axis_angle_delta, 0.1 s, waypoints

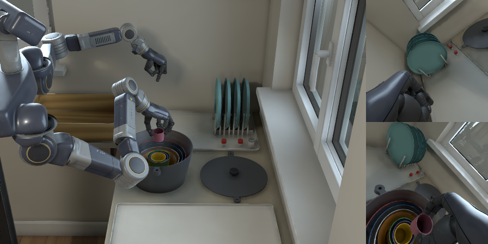R 497 79 209, 4 0 -100, 100 8 4, 36, tips 15 20 124, 24 72 125, 6 71 125, -10 43 56, -22 42 51. L 573 441 242, 0 0 -100, -98 18 0, 0, tips 21 -44 80, 17 -47 124, 6 -44 75, -10 -40 66, -22 -39 60. Base. Camera 167 -1486 1206, 22 83 -51, 97 -26 1

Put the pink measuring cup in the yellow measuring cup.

right position: -0.2 0.3 -1.3; rotation: -0.18 0.26 0.95 0.7; gripper: 2.2; thumb: 0.1 0.9 -0.2; index: -0.1 -0.5 -0.1; middle: 0.0 -0.3 -0.1; ring: 0.0 0.0 0.0; little: 0.0 0.0 0.0
left position: 0.0 0.0 0.0; rotation: 0.41 -0.04 -0.91 0.2; thumb: 0.0 0.0 0.0; index: 0.0 -0.1 0.1; middle: 0.0 0.0 0.0; ring: 0.0 0.0 0.0; little: 0.0 0.0 -0.1
base: 0.0 0.0 0.0
